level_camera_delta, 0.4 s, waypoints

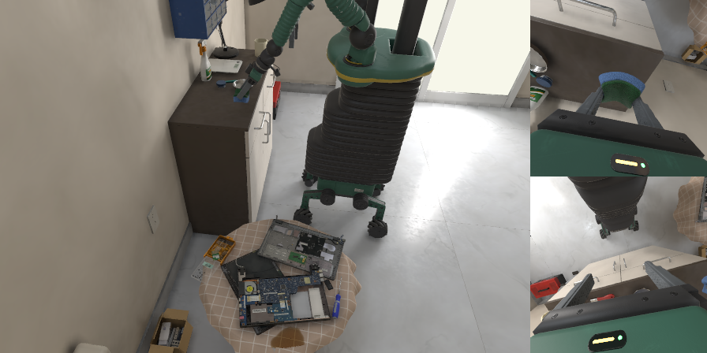R 140 668 1779, 0 100 0, -21 0 -98, 110. L -110 792 1482, -57 82 7, -13 -1 -99, 63. Base. Camera 1742, 0 66 75, 100 0 0

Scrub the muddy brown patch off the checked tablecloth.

R500500499500500500500 L500500499500500500499 B396575506
